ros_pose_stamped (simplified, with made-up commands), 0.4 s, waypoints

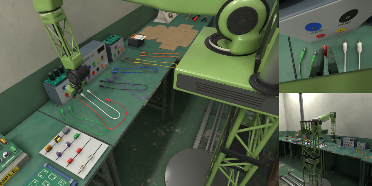R 832 144 48, 50 -1 -87, -2 -100 0, 12. Base. Camera 39 679 790, 39 -65 -65, -88 -47 -5
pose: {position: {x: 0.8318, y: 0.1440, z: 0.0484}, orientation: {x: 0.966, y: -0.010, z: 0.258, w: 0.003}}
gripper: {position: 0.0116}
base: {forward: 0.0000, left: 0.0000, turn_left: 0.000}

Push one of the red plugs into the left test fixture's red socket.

pose: {position: {x: 0.8419, y: 0.1473, z: 0.0492}, orientation: {x: 0.966, y: -0.005, z: 0.257, w: 0.003}}
gripper: {position: 0.0002}
